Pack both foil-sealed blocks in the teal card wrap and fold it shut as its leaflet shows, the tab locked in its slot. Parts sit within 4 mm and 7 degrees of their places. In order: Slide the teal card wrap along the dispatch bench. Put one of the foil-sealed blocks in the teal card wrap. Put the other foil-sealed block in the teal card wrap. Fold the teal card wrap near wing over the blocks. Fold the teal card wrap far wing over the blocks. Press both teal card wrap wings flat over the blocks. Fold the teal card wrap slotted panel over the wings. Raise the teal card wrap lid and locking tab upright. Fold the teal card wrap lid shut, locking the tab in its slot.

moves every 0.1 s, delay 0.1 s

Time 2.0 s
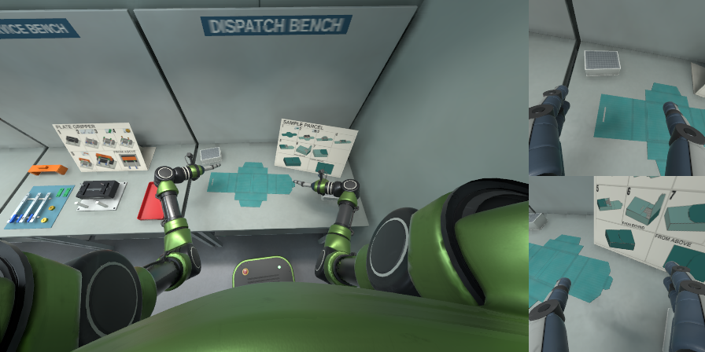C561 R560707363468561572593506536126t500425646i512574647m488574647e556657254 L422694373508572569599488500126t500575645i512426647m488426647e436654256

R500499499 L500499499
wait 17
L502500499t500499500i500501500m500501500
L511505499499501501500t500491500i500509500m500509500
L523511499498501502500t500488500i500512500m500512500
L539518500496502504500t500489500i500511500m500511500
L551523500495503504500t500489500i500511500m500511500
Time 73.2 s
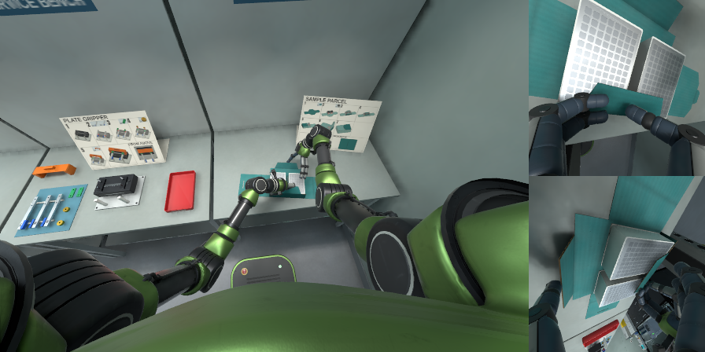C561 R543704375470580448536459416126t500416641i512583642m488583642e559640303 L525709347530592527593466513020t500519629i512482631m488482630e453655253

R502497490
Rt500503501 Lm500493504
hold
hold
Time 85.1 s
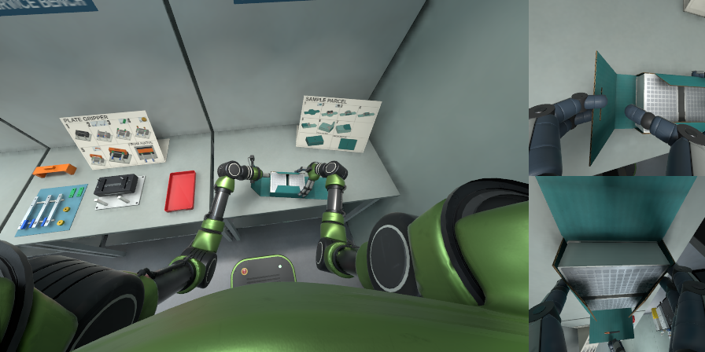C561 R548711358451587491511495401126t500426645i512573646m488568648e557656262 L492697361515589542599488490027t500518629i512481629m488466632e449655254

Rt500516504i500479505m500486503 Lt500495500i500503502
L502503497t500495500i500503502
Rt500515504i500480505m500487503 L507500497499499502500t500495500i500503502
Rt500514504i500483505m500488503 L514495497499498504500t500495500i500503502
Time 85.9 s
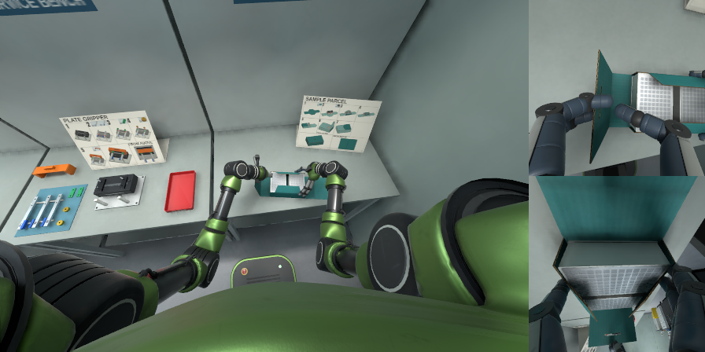C561 R548711358451587490511495401126t500427645i512573646m488568648e557656262 L499694360507590542600495494011t500505629i512488631m488466632e452654256

Rt500514504i500480505m500487503 L541490496501494512500i500505500
Rt500515504m500487503 L542494496501494512500i500505500
Rm500487503 L537497497500495510500t500498499i500501500m500503500
L530499497500497507500t500496497i500501498m500505499
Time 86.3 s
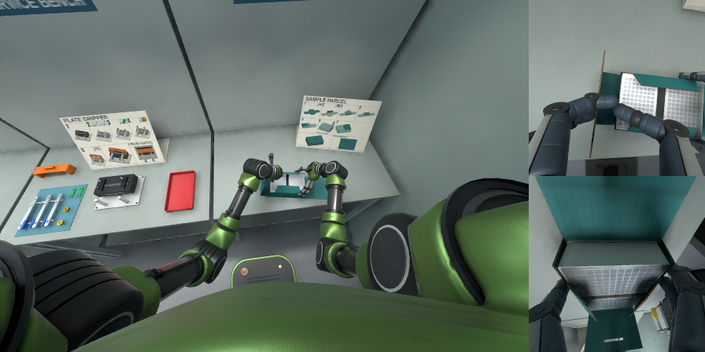C561 R548711358451587490511495401126t500426645i512572646m488567648e557656262 L510692359494590543600507500008t500505629i512493631m488466632e457653259

L518499497500498504500t500503499i500495499
L509499498t500517502i500485501
Lt500525502i500478501m500500499
Lt500522501
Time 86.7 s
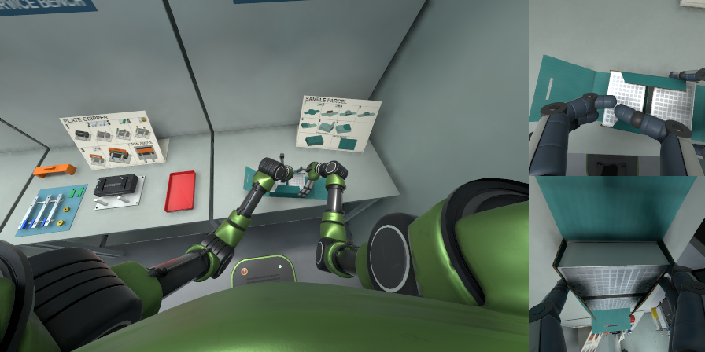C561 R547711358451587490511495401126t500427645i512572646m488567648e557656262 L517691358486590542599514503019t500514630i512485631m488470631e461651262

Rt500514504i500482505m500488503 Li500489500
hold
hold
Rt500513504 L497499499
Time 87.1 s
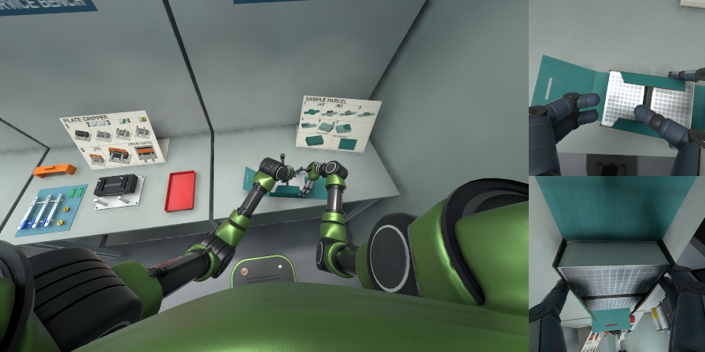C561 R548711358451587490511495401126t500426645i512572646m488567648e557656262 L518691358486590542599514503043t500531630i512471631m488470630e461651262

L486499500500502496500
L474498500500503493500
L462497501500505489500
L458494502500506486500
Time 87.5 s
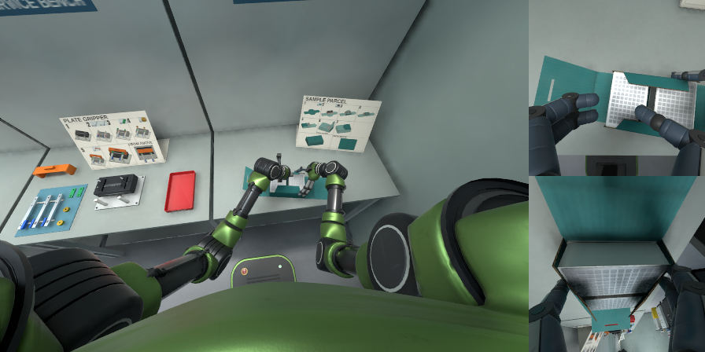C561 R547711358451587490511495401126t500426645i512572646m488567648e557656262 L512691359493590543600508500044t500531630i512470631m488470630e457653260

L463487503500506483500
L472479504500506480500
L478474505500506477500
L478473505500505477500
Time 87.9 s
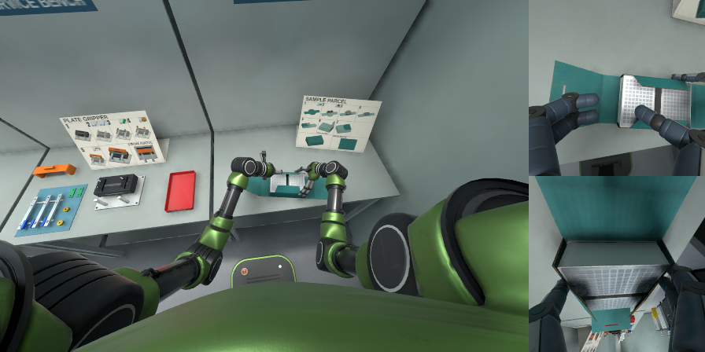C561 R548711358451587490511495401126t500426645i512572646m488567648e557656262 L502686360514590542599487493044t500531630i512470631m488470630e451654257

L467483504500503484500
L453496502500501492500
L443508500500499499500
L441513499500499502500
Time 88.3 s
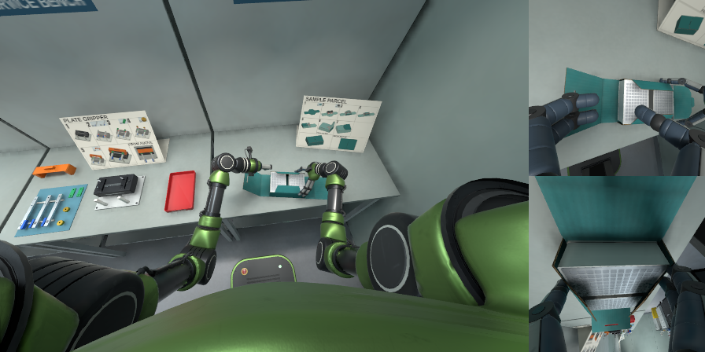C561 R548711358451587490511495401126t500426645i512572646m488567648e557656262 L490683361528587542596474491044t500531630i512470631m488470630e447655255

L451513498500498504500
L463511498
R499500499 L479507498500499503500
hold
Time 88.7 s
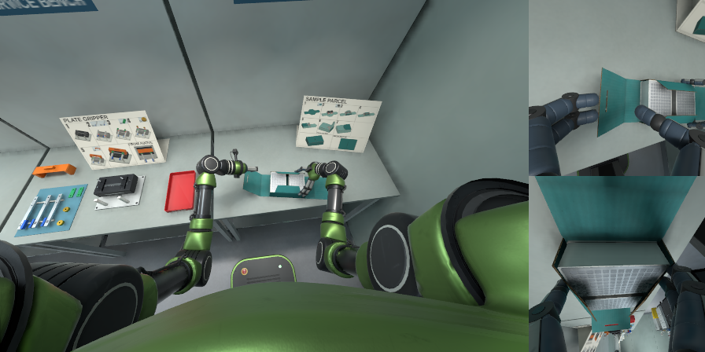C561 R548711358451587490511495401126t500426645i512572646m488567648e557656262 L477686361525587542597476492044t500531630i512470631m488470630e445655253

hold
hold
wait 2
L498501500
L493511500500503497500
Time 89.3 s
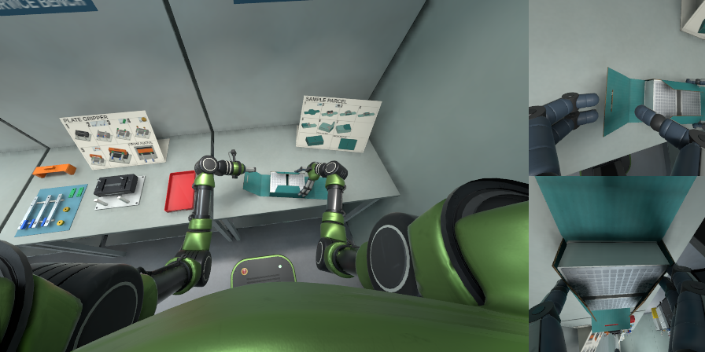C561 R548711358451587490511495401126t500426645i512572646m488567648e557656262 L476687361523588542597478492044t500531630i512470631m488470630e445655253

L488523500499506493500
L487535499499509490500
L490540499500510490500t500495500i500504500m500504500
L499537498500508493500i500505500m500505500
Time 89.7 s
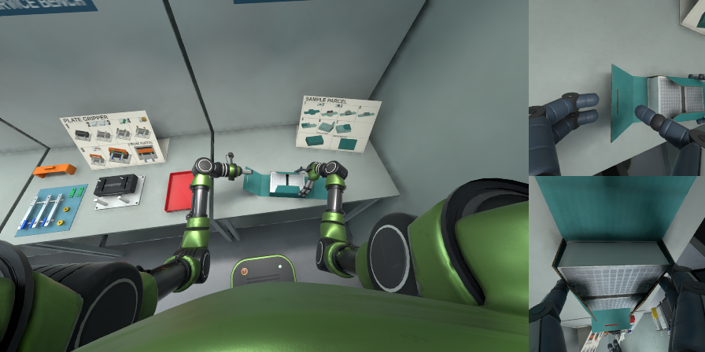C561 R548711358451587490511495401126t500426645i512572646m488567648e557656262 L473694361532586539595471486044t500531630i512470631m488470630e444655255

L508529498t500494500i500505500m500505500
L515523497t500494500i500505500m500505500
L519520497t500494500i500505500m500505500
L518513497t500494500i500505500m500505500
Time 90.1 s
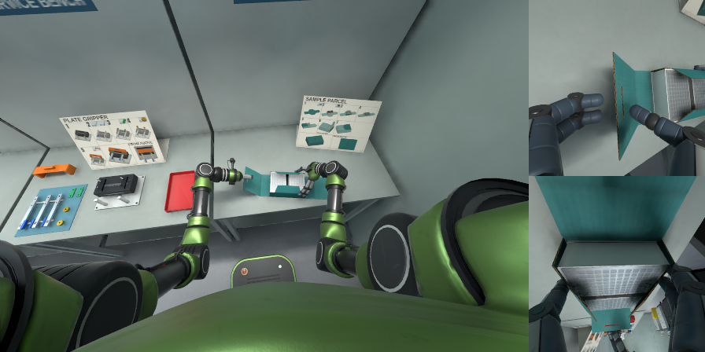C561 R548711358451587490511495401126t500426645i512572646m488567648e557656262 L476705361538584538592466481028t500522630i512477631m488477630e443654257

L515504498t500494500i500505500m500505500
L512497498t500494500i500505500m500505500
L511493498t500494500i500505500m500505500
L511493498t500494500i500505500m500505500
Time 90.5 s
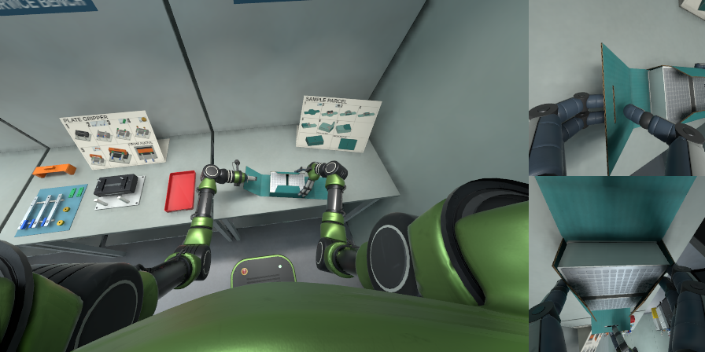C561 R548711358451587490511495401126t500426645i512572646m488567648e557656262 L480706360538584538592467481017t500516630i512482631m488482630e444654257

L511493499t500494500i500505500m500505501
L511493499t500494500i500505500m500505501
L511492499t500494500i500505500m500505500
L511492498i500505500m500506500
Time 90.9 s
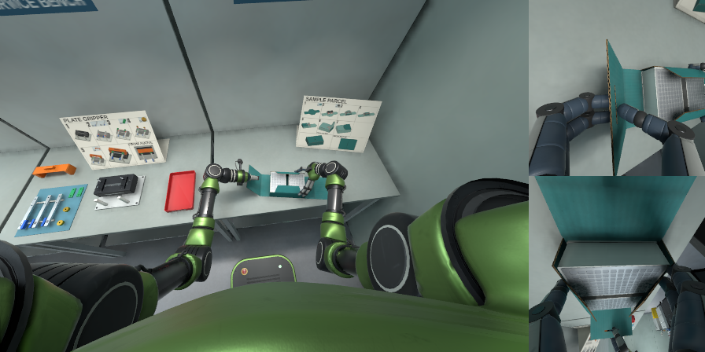C561 R548711358451587490511495401126t500426645i512572646m488567648e557656262 L484704360538584538592467481002t500508630i512488631m488489631e445654256

L511493498t500500499i500500499m500506499
L511493498i500500499m500506500
L511493499t500492494i500507496m500504497
Lt500484489i500512494m500508494
